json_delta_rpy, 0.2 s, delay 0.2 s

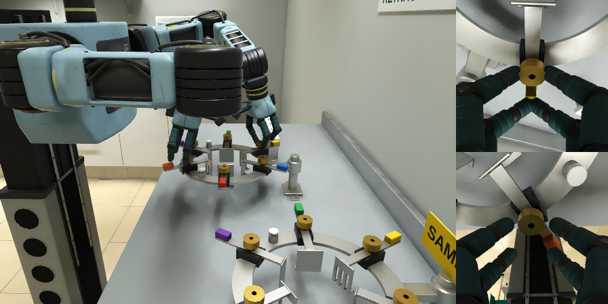R 241 16 135, -24 0 -97, -3 -100 1, 34, tips 19 -25 131, 19 25 131, -19 25 131, -19 -25 131. L 464 134 130, 21 13 -97, -52 86 0, 18, tips 19 17 129, 19 -17 130, -19 -5 126, -19 4 126. Base. Camera 382 -721 452, -3 92 -39, 100 3 0

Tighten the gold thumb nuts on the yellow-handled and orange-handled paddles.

{"right": {"position": {"x": 5.7, "y": -5.3, "z": 0.2}, "rotation": {"roll": -0.2, "pitch": 0.0, "yaw": 25.4}}, "left": {"grip": 0.03}}
